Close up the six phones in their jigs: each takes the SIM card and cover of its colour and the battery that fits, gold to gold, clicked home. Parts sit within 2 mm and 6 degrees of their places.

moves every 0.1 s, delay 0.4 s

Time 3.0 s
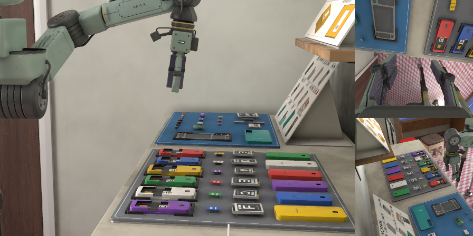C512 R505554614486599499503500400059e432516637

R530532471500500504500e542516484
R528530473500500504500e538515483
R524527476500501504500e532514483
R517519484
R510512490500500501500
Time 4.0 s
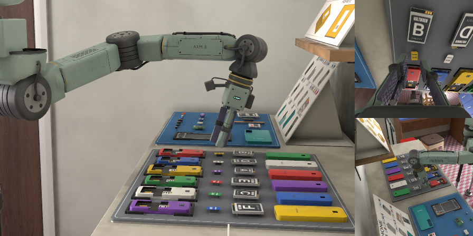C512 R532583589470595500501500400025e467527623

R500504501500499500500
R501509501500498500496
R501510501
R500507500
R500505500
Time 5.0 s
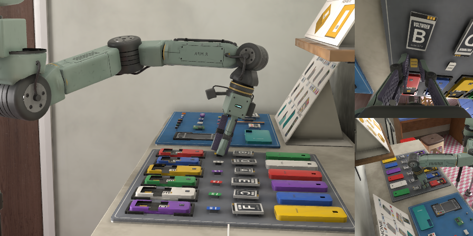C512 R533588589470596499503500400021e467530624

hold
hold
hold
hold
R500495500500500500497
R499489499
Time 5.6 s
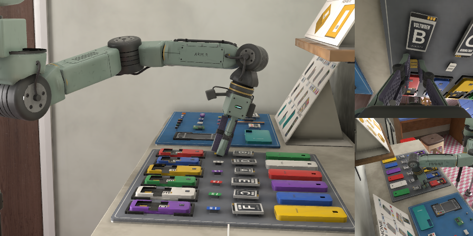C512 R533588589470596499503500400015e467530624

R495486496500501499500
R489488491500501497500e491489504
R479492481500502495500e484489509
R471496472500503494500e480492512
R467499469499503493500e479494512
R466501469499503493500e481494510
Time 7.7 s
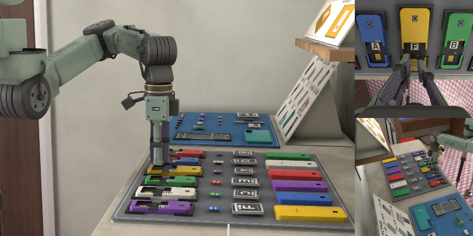C512 R493584552500600500491500400014e451520631

hold
R500502500500501500500
R500503500500502500500
R500504500
R500503500
R500502500
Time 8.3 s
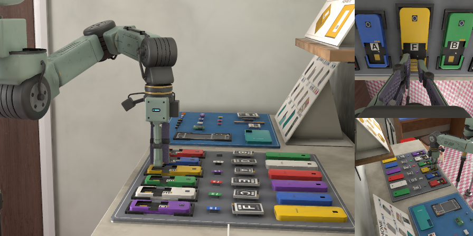C512 R493585552500600500490500400014e451520631

R500501500500500500504
hold
hold
hold
hold
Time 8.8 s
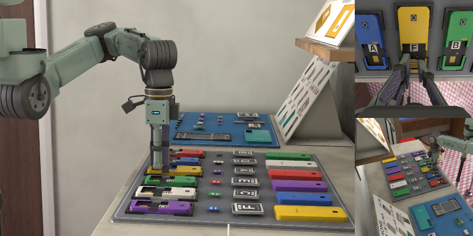C512 R493586552500600500489500401014e451521632

hold
R500496499501499506506
R500493498501499512500
R498494496501499516500
R494496495502500517500
R493497494502500518500e523499484
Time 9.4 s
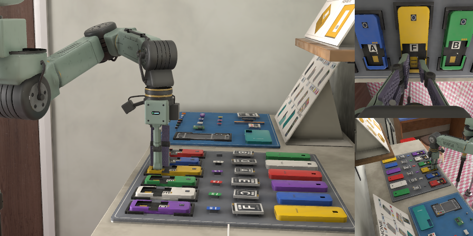C512 R493586552499600500489500401019e452521631

R494499494502500518500
R496502496502500516500
R498504498502500513500
R500504499501500508500
R500504499500500503500
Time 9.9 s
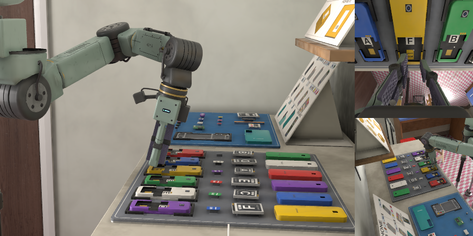C512 R491583549468595503490500400025e464521623

hold
R500502500
R499502500
R497502499
hold
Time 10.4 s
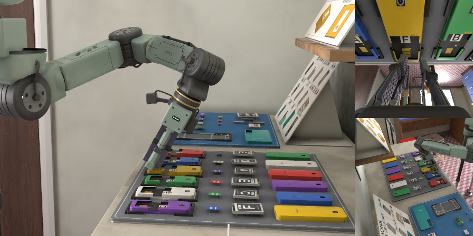C512 R490585548453588504490500401025e469524621

R498502498
R499502497
R499501497
R499498498
R500495500
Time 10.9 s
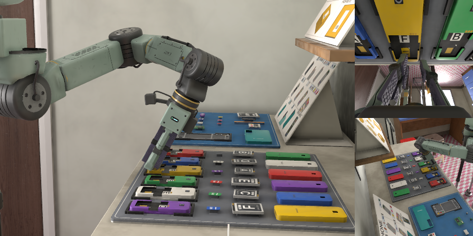C512 R490585548453588505490500401025e469524621

R505493507499500497500
R509493512499500494500
R508495511500500494500
R505497507500500496500
Re495495502
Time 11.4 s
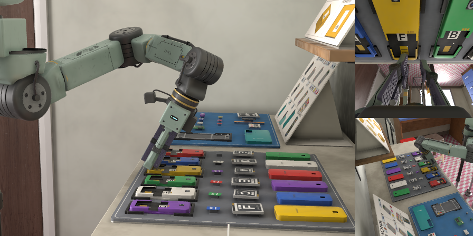C512 R490584548455589504490500401025e468524621

R500500501500500499500
hold
hold
R507497499500499499500
R517495498500498498500
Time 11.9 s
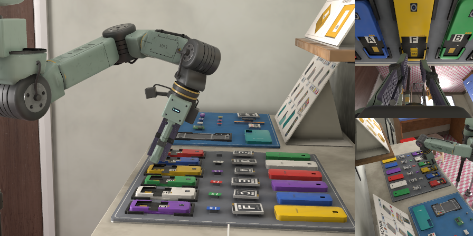C512 R492582552461592504490500401025e465521623

R531497497500497498500
R543500496500496497500
R550501495499495496500e520502482
R548501495500495495500e519500481
R544501495500495495500e518502482
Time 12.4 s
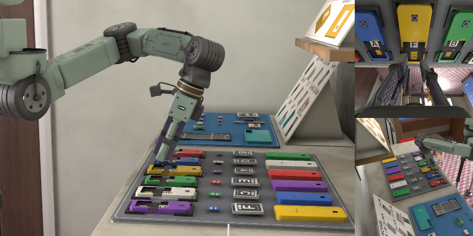C512 R500581551463593503493500400025e467522621

R538503496500496496500e516504484
R528505498500497497500e512504488
R517506498
R507504499
R502503500
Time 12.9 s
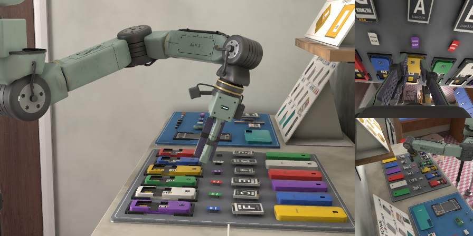C512 R524581548469595499502500400025e478523611

hold
hold
hold
R500504500
R500508500500500500496
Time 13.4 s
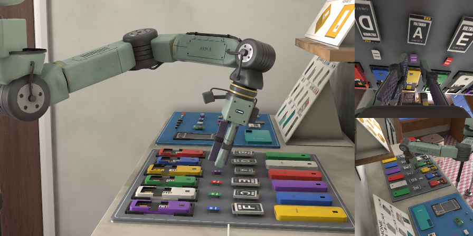C512 R529584548470595499503500400025e480525609

R500508500
R500507500
R500505500
R500504500
hold
hold
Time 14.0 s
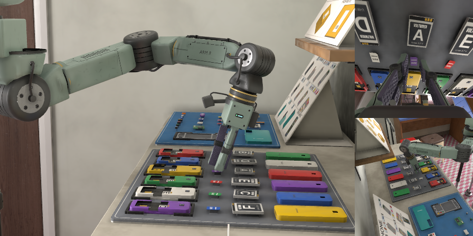C512 R529586548470595499503500400021e480527610

R500501500500500500492
hold
hold
hold
hold
hold
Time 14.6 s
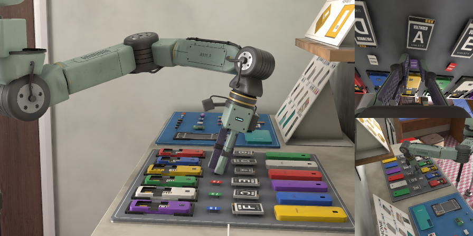C512 R529588548470596499503500400020e480527610

R500500500500500500497
hold
hold
hold
hold
R500495500
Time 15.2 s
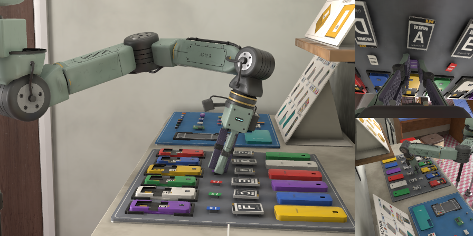C512 R529588548470596499503500400014e480527610

R499489499
R496486494500500499500
R491486486500501498500e497488498
R482491474500502496500e498488497
R474497464500502494500e500489495
R471500459500502494500e502490492
R471501458499503494500e505491488
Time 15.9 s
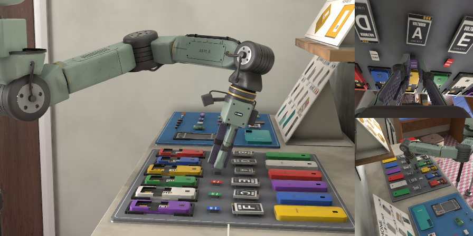C512 R528583546471596499503500400014e480524609

R471501457499503494500e508495486
R471501458499502494500e513506484
R471501459499502495500e514506482
R472501459499503495500e513497476
R471501459500503494500e516502473
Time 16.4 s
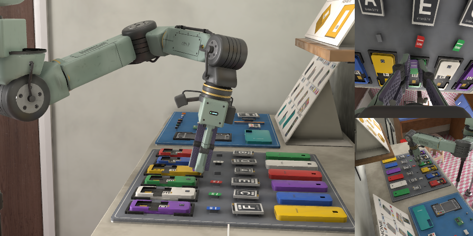C512 R513582526482598501498500400014e482519604

R471501459499502494500e518509470
R474501463499502495500e515504470
R478501468499502496500e510496471
R484501478499501497500
R490502487499501498500
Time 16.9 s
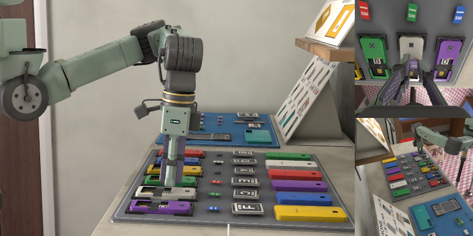C512 R498582503494600501493501400014e490521590

R496503494
R499504498
R500504500
hold
R500501500
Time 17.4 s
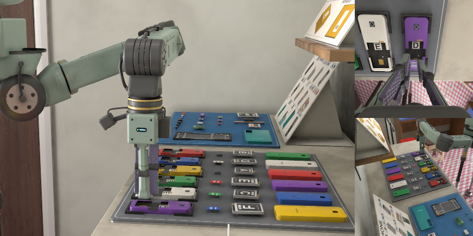C512 R489583490500600500490500400014e494519580

hold
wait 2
R501502501500501500500
R501504501
R500505501500501500500
R500504500
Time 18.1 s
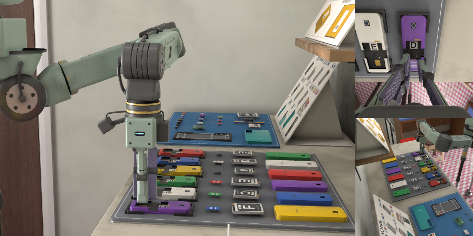C512 R489585490500600500490500400014e494520580

hold
R501500500500500500504
R500500500
hold
hold
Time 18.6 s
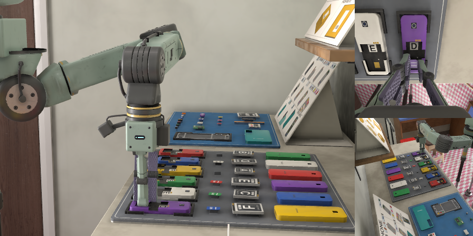C512 R489586490500600500489500401014e494521581

hold
hold
R500497499501500506506
R500493498501499512500
R497493496502499516500
R493495495502500517500
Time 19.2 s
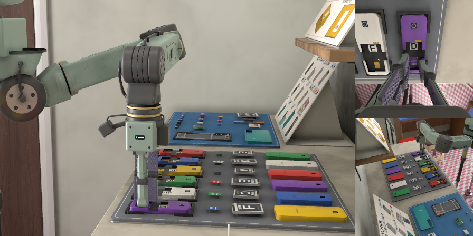C512 R489586490500600500489500401019e494521581

R492498494502500518500
R493500494502500518500e506515490
R497502496502500516500
R499503498502500513500
R500505499501500508500
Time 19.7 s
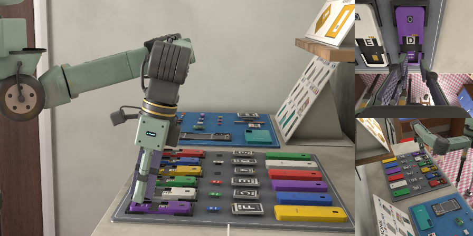C512 R487583488471596503490500401025e498529576

R500504500
R499503500
R499502500500500500500
R498502499
R497502499
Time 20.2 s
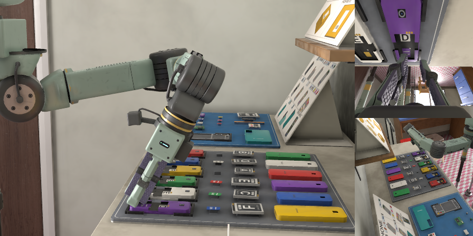C512 R486585487453588505490500401025e500535573

R497502498
hold
R499502497
R499501497
R499498497
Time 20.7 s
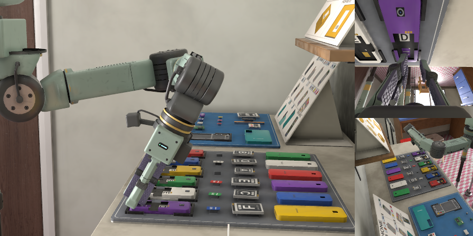C512 R485585487453588505490500401025e500535573

R500495500
R505493507499500497500
R509493512499500494500
R508495511499500494500
R505497507500500496500
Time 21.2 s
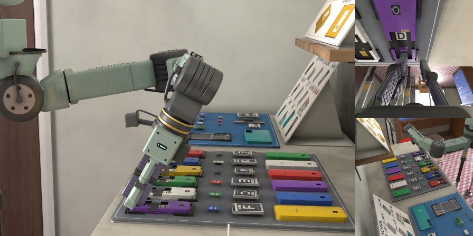C512 R485585486453588505490500401025e500535572

R502499503500500498500
hold
hold
R500500500
R501499500
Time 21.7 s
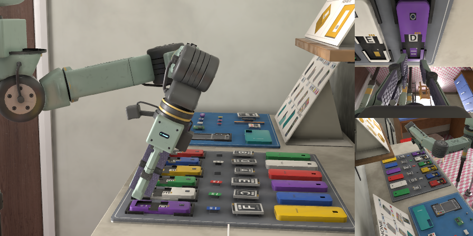C512 R488582490461592504490500401025e498532577

R507497499500500499500
R515495498500500498500
R529496497500500497500e501495492
R542499496500501496500e502496488
R547501495499501496500e503499485
R548502495499501496500e503501484
R542502495500501496500e503501483
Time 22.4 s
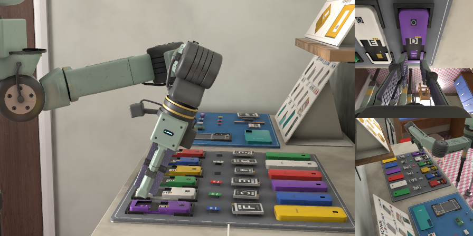C512 R493581490462593504490500401025e498530575

R537503496500501496500e502500485
R526505497
R516506498500500498500
R507504499500500498500
R502503500
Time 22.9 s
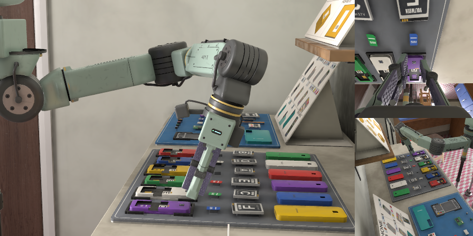C512 R517581487468595504488500401025e500531567

hold
hold
hold
R500504500500499500500
R500507500500498500496
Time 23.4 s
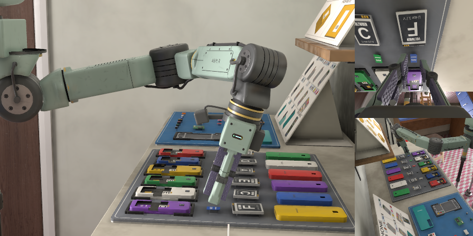C512 R523583487471596504488500401025e500532565

R500509500500498500500
R500507500
R500505500
R500504500
hold
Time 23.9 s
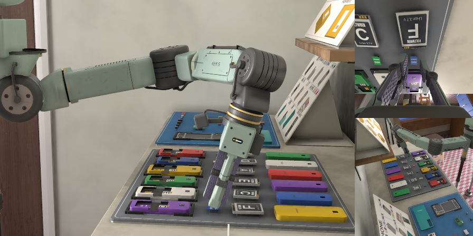C512 R523586487471596503490500401025e500533566

hold
R500501499500500500492
hold
hold
R500500500
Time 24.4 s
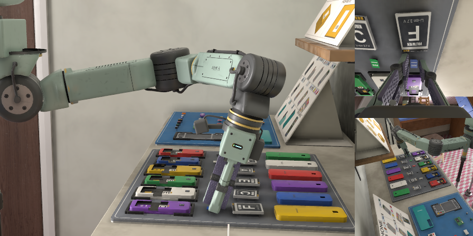C512 R523588487471596503490500400021e501534566

hold
R500500500499500500497
hold
hold
R500495500
R500489501
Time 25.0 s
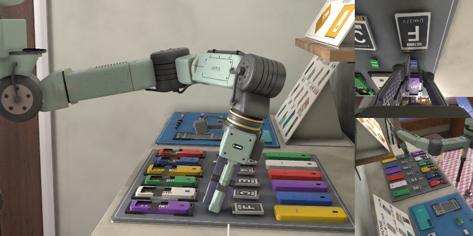C512 R523588487471596503490500400015e501534566

R498485508500500499500
R495485517500500498500e495487518
R491491532500500497500e491489536
R487497546500500496500e487493549
R485501554499500495500e482496556
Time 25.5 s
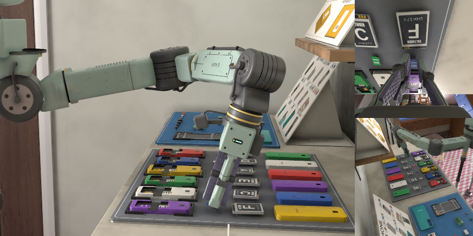C512 R522584488471596503490500400014e500532567

R485501554499500495500e477496556
R485501554500500496500e473497554
R484501554500500496500e470499552
R484501555500500495500e465501552
R485501554500500495500e462503549
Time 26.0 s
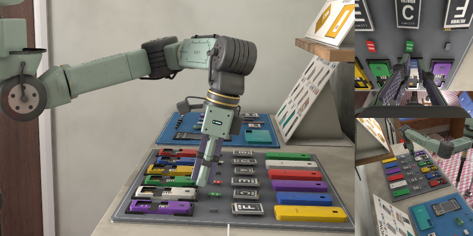C512 R516582511480598502490500400014e491528593

R485501554500500496500e458503546
R485501554500500496500e454505544
R484501555500500495500e450508541
R485501553500500495500e448507536
R487501547500500496500
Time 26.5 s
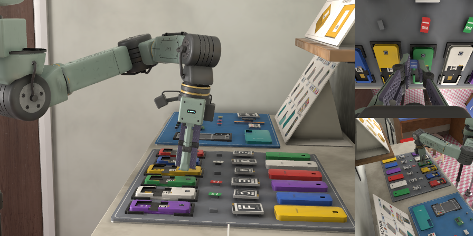C512 R507582540489599501490500400014e472529620

R488501540500500497500
R492501529500500498500
R495502517500500499500
R498504508501500499500
R500505502
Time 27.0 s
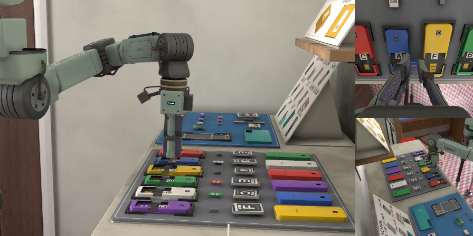C512 R499583567499600500490499400014e445533638

R500504500
R500502500
hold
hold
R500502500
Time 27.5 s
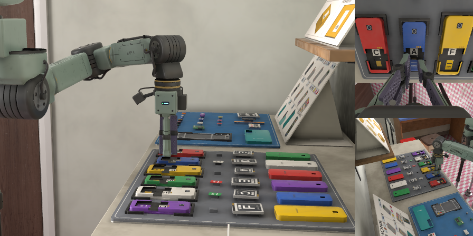C512 R498584572500600500490500400014e440536640

R501504500
R501504500
R500503500
hold
R500501500500501500504
hold
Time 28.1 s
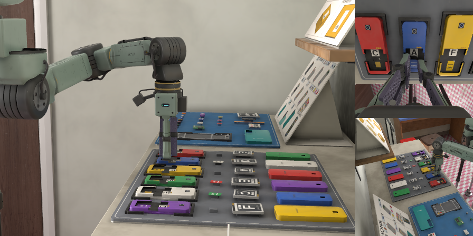C512 R498586572500600500490500400014e440537640

R500500500500500500500
hold
hold
hold
R500497499501500506506
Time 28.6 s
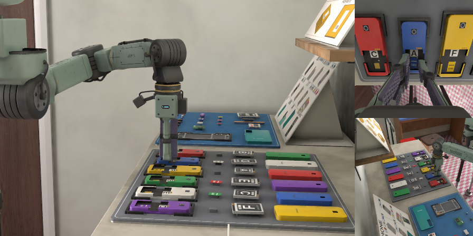C512 R498586572500600500490500401019e440537640

R499493498501500512500e519486490
R496493496502500516500e521476487
R493495495502500517500e521475485
R493497494502500518500e522483486
R493499494502500518500e523484484
R496502495502500517500e521484484
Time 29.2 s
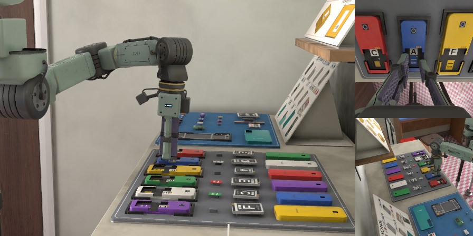C512 R498585571488599501490500401025e446531637

R498504497501500514500e518492487
R500504499501500508500
R500504500
hold
R500502500
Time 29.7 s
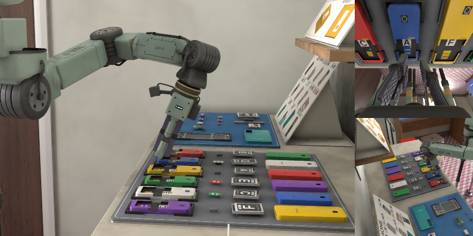C512 R494584568457590504490500401025e458523629

R502502500
R502501499
R502501498
R501501498
R500501497
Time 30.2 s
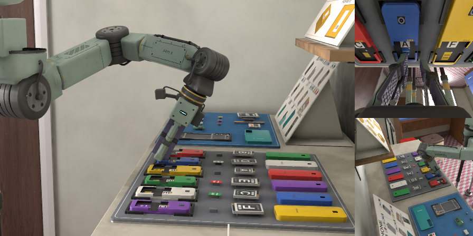C512 R494585568453588505490500401025e459524628

hold
R500498498
R500495500
R503493507499500497500
R506493513499500494500
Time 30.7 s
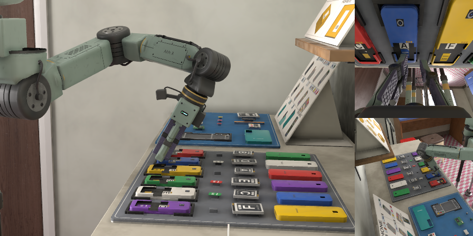C512 R495585567453588505490501400025e460524628

R505495512499500494500
R503497507499500496500
R501499503500500498500
hold
hold
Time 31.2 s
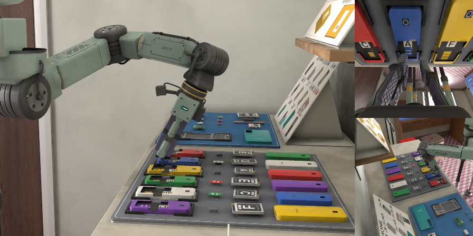C512 R496583570458591504490500401025e455523630

R507497499500500499500
R516495499500500498500
R529496497500500497500e516498489
R540499495499500497500e523501485
R546501494499501496500e527503482
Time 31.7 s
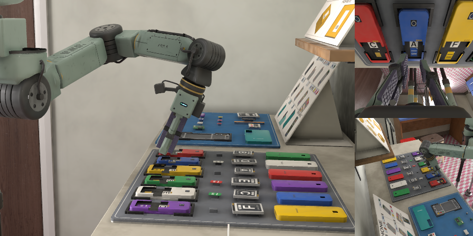C512 R497582572461592504490500401025e455522630

R545502495500501496500e525504482
R541502496500501496500e522504483
R536503496500500496500e519505485
R526505497500500496500e513505490
R516506498e508504494
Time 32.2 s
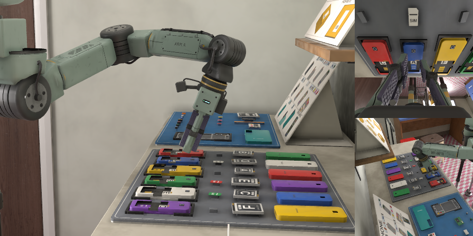C512 R516581570466594503489500401025e467523622

R507505499e503503498
R502503500e500501500
hold
hold
hold
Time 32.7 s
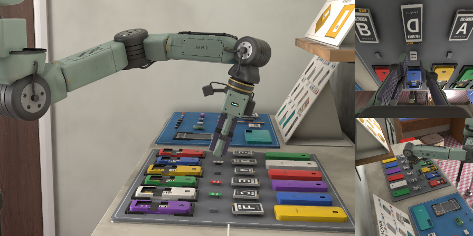C512 R531583568470595503489500401025e474526617

R500504500
R500508500500499500496
R500508500
R500507500
R500506500
